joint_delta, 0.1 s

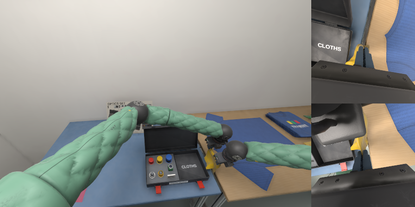R joints 86 74 -121 129 -129 57 -119, 554 -383 134, 24 3 -97, 12 -99 0, 4. L joints 78 -11 -107 78 68 -76 -78, 663 -370 135, 22 4 -98, 13 -99 -1, 3. Torso joints 858. Base. Camera 153 -8 836, 83 2 -55, 2 -100 -1

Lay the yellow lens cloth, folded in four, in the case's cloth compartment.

R495496500497495498505502 L503499491500502509504502 T499 B500500500
